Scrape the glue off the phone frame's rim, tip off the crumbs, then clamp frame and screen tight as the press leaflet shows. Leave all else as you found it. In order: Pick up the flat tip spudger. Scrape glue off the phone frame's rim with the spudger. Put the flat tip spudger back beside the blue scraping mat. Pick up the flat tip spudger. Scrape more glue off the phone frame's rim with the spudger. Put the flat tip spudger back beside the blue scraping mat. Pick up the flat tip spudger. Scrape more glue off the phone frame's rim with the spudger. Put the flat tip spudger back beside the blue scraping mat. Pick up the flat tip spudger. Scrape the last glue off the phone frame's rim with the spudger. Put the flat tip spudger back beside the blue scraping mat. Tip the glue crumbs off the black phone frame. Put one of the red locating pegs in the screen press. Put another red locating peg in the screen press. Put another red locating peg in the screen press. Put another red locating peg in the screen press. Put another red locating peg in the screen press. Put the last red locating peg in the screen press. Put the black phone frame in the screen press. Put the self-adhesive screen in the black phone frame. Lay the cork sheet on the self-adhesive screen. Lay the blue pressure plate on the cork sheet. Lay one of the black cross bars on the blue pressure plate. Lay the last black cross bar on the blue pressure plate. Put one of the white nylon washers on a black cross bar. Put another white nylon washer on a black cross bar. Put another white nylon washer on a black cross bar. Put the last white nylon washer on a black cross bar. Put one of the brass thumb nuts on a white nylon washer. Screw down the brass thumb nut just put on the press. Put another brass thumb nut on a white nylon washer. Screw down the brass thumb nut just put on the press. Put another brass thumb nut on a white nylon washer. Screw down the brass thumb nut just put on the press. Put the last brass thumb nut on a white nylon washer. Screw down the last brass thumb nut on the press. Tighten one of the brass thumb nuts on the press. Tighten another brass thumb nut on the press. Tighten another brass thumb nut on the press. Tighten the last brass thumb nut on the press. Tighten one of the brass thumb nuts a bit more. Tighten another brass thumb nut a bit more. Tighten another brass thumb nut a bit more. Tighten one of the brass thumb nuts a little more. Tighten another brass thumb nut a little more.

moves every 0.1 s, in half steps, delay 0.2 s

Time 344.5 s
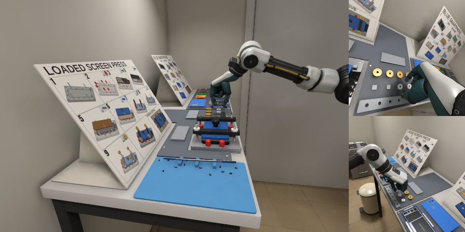C518 R545550434499600501425499566013t515527624i515567625m507543574r490540566l479539560e633527383

hold
hold
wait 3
R500514497
R499530499500498500500
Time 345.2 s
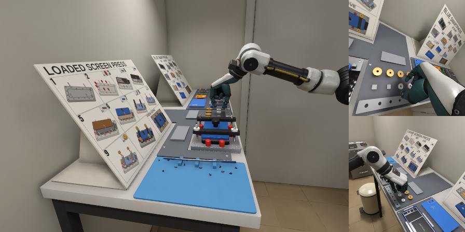C518 R545551434499600501425498566013t515527624i515567625m507543574r490540566l479539560e633527383

R499530499
R500516500
R501504499
hold
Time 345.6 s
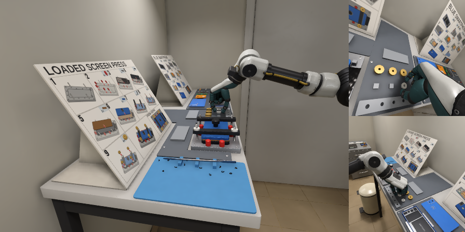C518 R544557434499600501425498566013t515527624i515567625m507543574r490540566l479539560e633528382

hold
Rt500504500i500495500
R501496499
Ri501494500
Rt500503500i501494500
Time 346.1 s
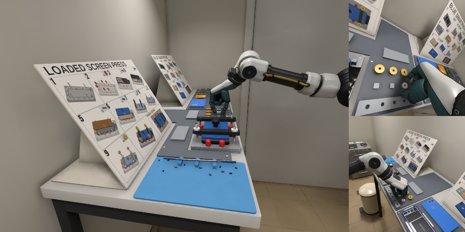C518 R544557434499600501425498566010t515529624i515565626m507543574r490540566l479539560e633529382

R503496497t500503500
Rt500499500i500498499
Rt501505498i501493497m500500499r500501499l500500499
Rt501511497i502489496m500500497r500500497l500500497
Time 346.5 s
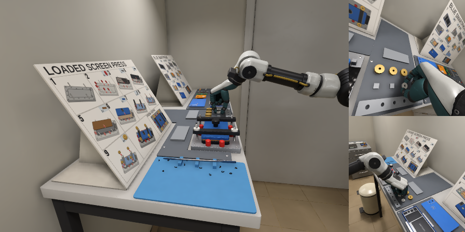C518 R544557434499600501425498566006t515531624i516560626m507543574r490540566l479539560e633529381

Rt501515496i502487496l501500497
Rm500500497r500500497
Rm500500497r500500497l501501498
Ri502486495m500500497l500500498
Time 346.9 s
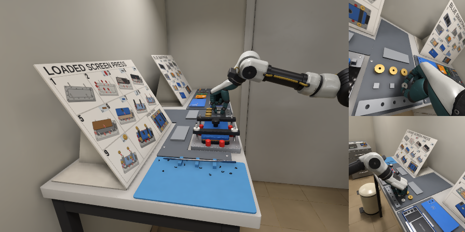C518 R544558434499600501425498566004t515532624i516559625m507543571r491540563l479539557e633529382

Rm500500497r500500497l500500498
Rm500500497l500500498
Rm500500497r499500497l500501498
hold
Ri502487495m500500497r500501498l500501498
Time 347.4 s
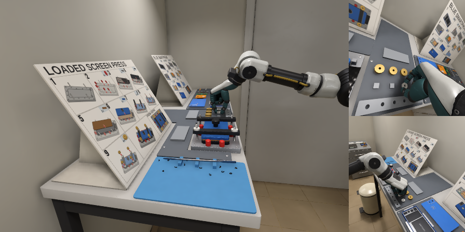C518 R544558434499600501425498566004t515532624i516559625m507544567r491540560l479540554e633529382

R500492497
R500472494
R496446490m500501499r499501499l500501499
R488426475
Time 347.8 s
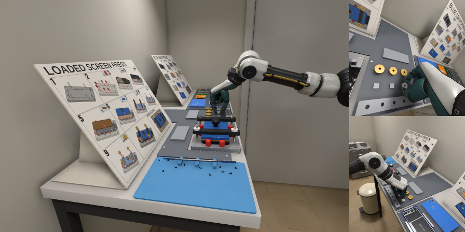C518 R544557434499600501425498566004t515532624i516558625m507544564r490541557l478541552e633529381

R476424459
R462442438t502513496r500502499
R451468420
R444486410
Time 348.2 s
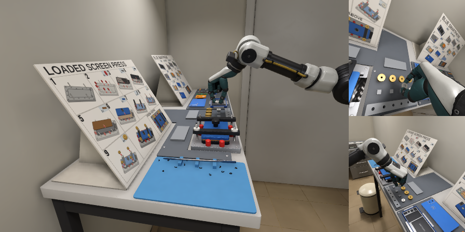C518 R540543428499600501425498566004t515532624i516558625m507545563r490541556l478542551e628526380

R444492410
R446492411
R450492419
R459494432
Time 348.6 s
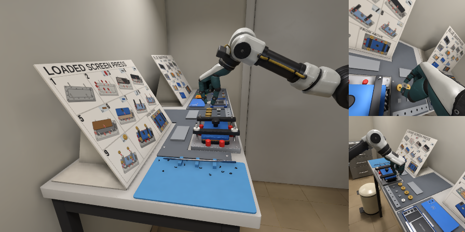C518 R528541410499600501425498566004t516532624i516558625m507545563r490543556l478542551e617525367

R472496449
R484496471
R493496487
hold
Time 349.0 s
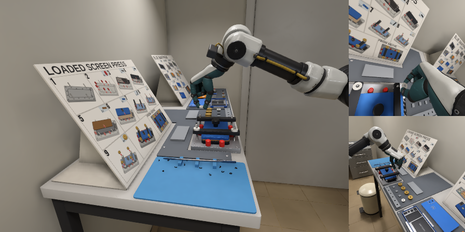C518 R520541398499600501425498566004t516532624i516558625m507545563r490543556l478542551e609523356

hold
hold
R502496496
hold
hold
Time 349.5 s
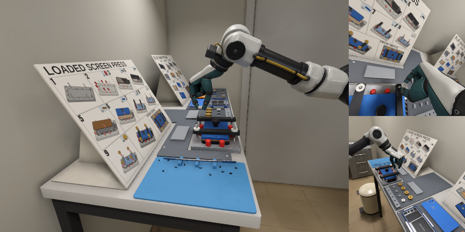C518 R520541397499600501425498566004t516532624i516558625m507545563r490543556l478542551e609523354

hold
R501496499
R499496501497498500500
R499498501
R500502500
R503508497
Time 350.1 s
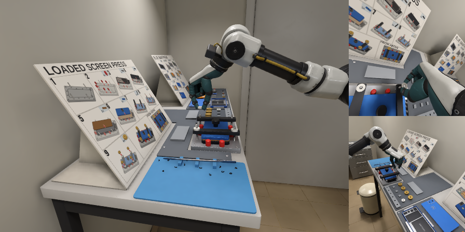C518 R519541397499600500424499565004t516532624i516558625m507545563r490543556l478542551e608522354

R503508497
R503506497
R501506499t500514496i502488496
R501508499
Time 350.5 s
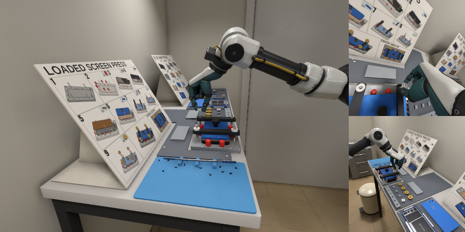C518 R519543397499600500424499565004t516532624i516558625m507545563r490543556l478542551e609523355

R501508499
R503506497
R503506497
R501506499
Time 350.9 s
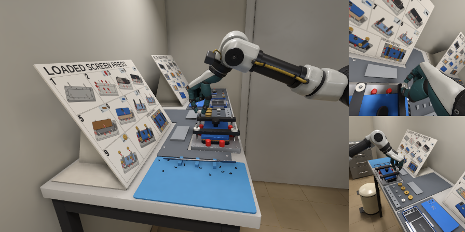C518 R519545397499600500424499565004t515533624i516559625m507545563r490543556l478542551e609523355

R501506499
R503504497t501507498i501493498
R503500497t500501500i500500501
Rt500498500i500502500
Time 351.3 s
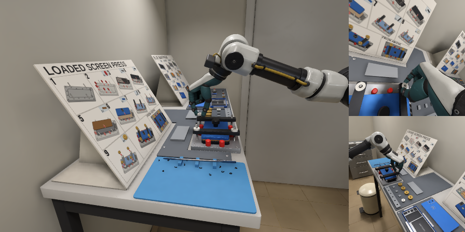C518 R519547397499600500424499565004t514533624i516559625m507545563r490543556l478542551e610524354

Rt500496500i500503499
Rt500494500i499506499m500500502r500499502l500499501
Ri499506500m500498504r500496503l501498505
Rt501498500m500499507r500498506l500499503
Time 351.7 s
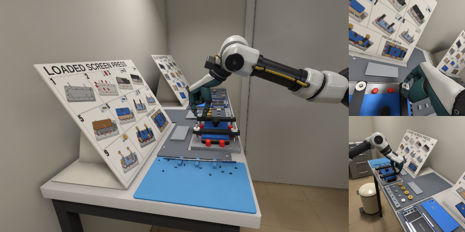C518 R519548397499600500424499565008t514530624i516561626m507545563r490543556l478542551e610524354

Ri500501500m500500504r500499504l501499505
Rm499500502r500500503l501499504
Rm499500502r500500502
Rr500500502l500499502
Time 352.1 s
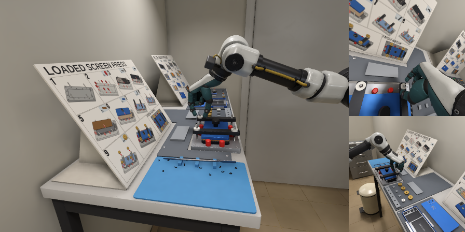C518 R519548397499600500424499565014t515526624i515567626m507543569r490540561l478540555e610524354

Rm500500502r500500502
Rm500500502r500500502l500500501
R503492500m500500502r500500502
R508476509m500500502r500500502
R516460523m500500502
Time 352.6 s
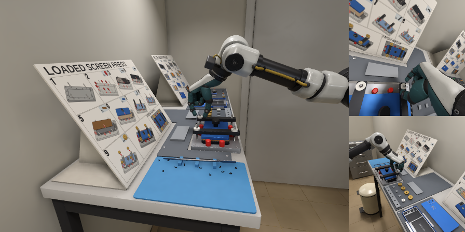C518 R519548397499600500424499565014t515526624i515567625m506543572r490540565l478539559e610524354

R532464547m500501502
R542480567
R552492580
R552496583500502500500
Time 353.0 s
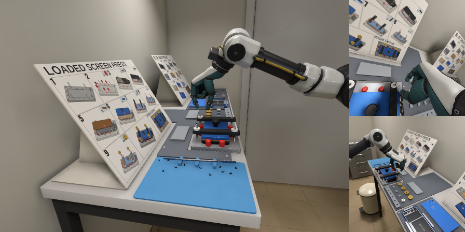C518 R523542404499600500424499565014t515526624i515567625m506543574r490540566l478539559e611523359

R550496581
R550494581
R553496582503500500500
R553498582
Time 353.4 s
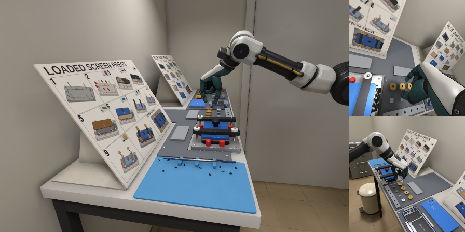C518 R534542422499600500425499566014t515526624i515567625m506544574r490540566l478539559e619524372

R549512574
R541526563
R527536541
R513536520
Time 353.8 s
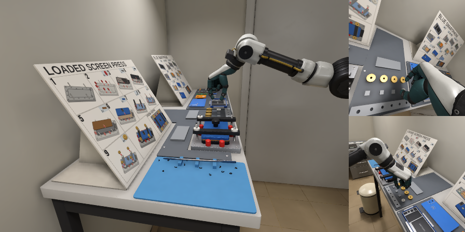C518 R544544439499600501424499566014t515526624i515567625m506544574r490540566l478539559e628522383

R507524505
R506510500
hold
hold
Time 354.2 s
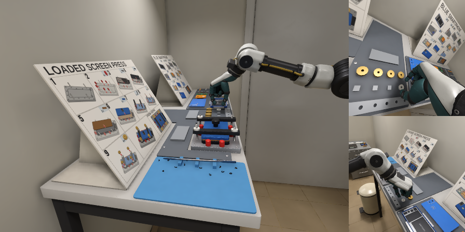C518 R546551443499600501424499566014t515526624i515567625m506544574r490540566l478539559e632523386

hold
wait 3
R501512499
R501528501
R501530501
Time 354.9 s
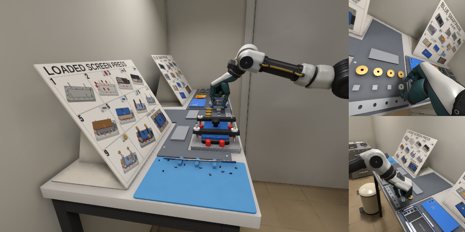C518 R547551444499600501425499566014t515526624i515567625m506544574r490540566l478539559e633523386

R501518499
hold
R503498497
hold
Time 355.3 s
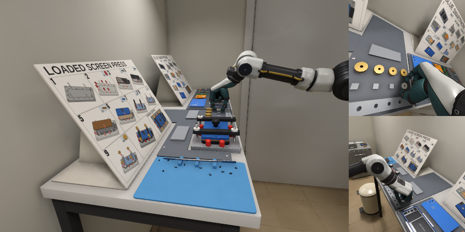C518 R546557444499600501425499566014t515526624i515567625m506544574r490540566l478539559e632524385

Rt500510500i500495500
hold
R501498499t500504500i500495500
Rt500499500i501494500
Rt500503499i500496499
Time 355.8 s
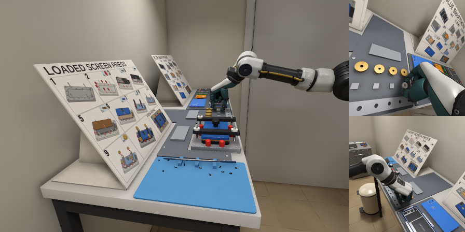C518 R546557444499600501425499566006t515533624i515564626m506544574r490540566l478539559e633524385

R502496496t501509498i501494498m500500498r500501498l500500498
Rt501513496i501493497m500500497r500500497l501500497
Ri501492497m500500497r500500497
Rt501512496i501491497m500500497r500500497l501501497
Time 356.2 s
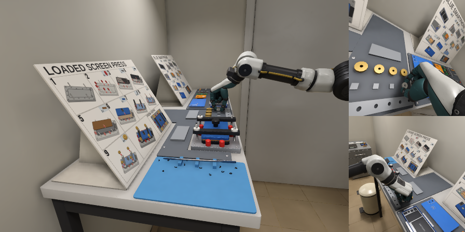C518 R546558444499600501425499566005t515533624i515561625m506544574r490540566l478539559e632524385

Ri502490497m500500497r500500497
R501498499m500500497r500500497l500500498
Ri502489497m500500497r500500497l500500498
Rt502512497m500500497l500500498
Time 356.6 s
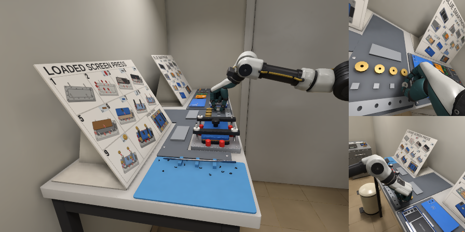C518 R546558444499600501425499566003t515535624i515561625m506544570r490540562l479540555e632524385

Rt502513496i501488496m500500497r500501497l500501498
Rt502514496m500500497l500501498
R503492497t503515495i502487495m500500497
R503472494t503514496i502487496r499501499l500501499
